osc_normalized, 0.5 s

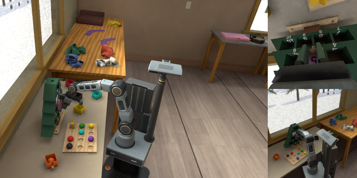R 128 -494 176, 15 -37 -92, 93 38 0, 26. Base. Camera 1379 352 1261, -83 -22 -51, -32 94 13

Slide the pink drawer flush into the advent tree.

[0.043, -0.111, 0.014, -0.087, -0.032, -0.006, 0.46, 0.000, 0.000, 0.000]
